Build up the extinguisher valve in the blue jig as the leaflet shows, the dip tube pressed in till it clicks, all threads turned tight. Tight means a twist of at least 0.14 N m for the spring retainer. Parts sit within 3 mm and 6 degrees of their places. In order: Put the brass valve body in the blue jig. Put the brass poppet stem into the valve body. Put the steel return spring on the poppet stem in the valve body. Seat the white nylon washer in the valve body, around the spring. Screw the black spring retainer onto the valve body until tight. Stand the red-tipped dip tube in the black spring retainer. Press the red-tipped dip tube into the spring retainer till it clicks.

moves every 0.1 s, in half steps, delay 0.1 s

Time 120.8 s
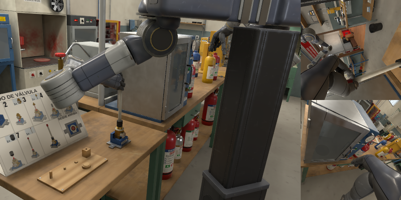C519 R592536579500600500464500593096t515488623i521606624m504606625r487607622l472604602e655533524 L473578516535547581408500540004t518470624i517447626m506455563r490457556l478458551e444551413

Lt500501500i500499500
L500500497t500501500i500497500
L498500496t500503500i500496500
L496498492t501504500i500496500
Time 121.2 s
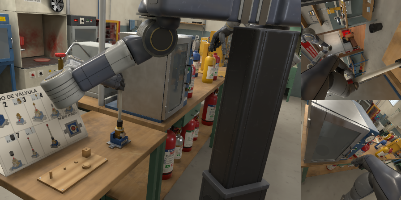C519 R592536579500600500464500593096t515488623i521606624m504606625r487607622l472604602e655533524 L473579516535548581408500540006t518472624i517445626m506455563r490457556l478458551e444551413

L492496487t499511500i499484500m500501505r500502503l500501501
L492492484t498510500i498483500m500501504r500501503l501502505e496488492
L497484488t497505500m500501508r500502506l500501504
L499474494t498499500m500500506r500501504l500501503
